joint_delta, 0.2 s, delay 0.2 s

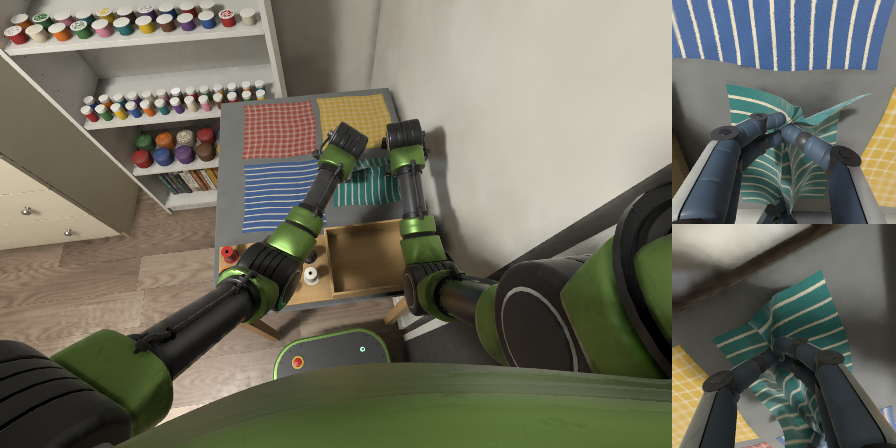R joints 4 13 94 -12 -70 -162, 606 -282 49, -1 0 -100, -93 37 1, 0, tips 0 -12 144, 12 -1 146, -12 -1 146. L joints -36 33 64 -21 -63 -146, 618 -132 50, 0 0 -100, 99 -10 0, 0, tips 0 6 141, 12 -7 144, -12 -6 144. Torso joints 603. Base. Camera 95 -13 808, 43 -8 -90, -18 -98 0

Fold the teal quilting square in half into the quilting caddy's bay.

R499507568500431490500t500529483i500477485m500477485 L499498580511427471500t500484491i500514494m500513493 B500500500
